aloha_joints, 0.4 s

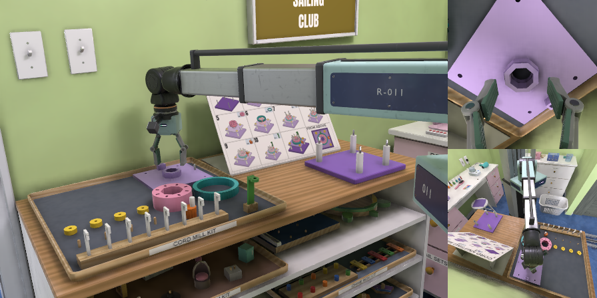R joints 41 89 174 176 0 -88 -119, 663 -530 58, 0 -1 -100, 98 -20 0, 64. Torso joints 614. Base. Camera 471 619 421, 3 -96 -28, -100 -2 -5
[0.712, 1.547, 0.174, 0.176, -0.004, -1.543, -2.083, 0.67, 0.614, 0.000, 0.000, 0.000]

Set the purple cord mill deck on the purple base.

[0.713, 1.527, 0.174, 0.175, -0.003, -1.521, -2.083, 0.67, 0.614, 0.000, 0.000, 0.000]
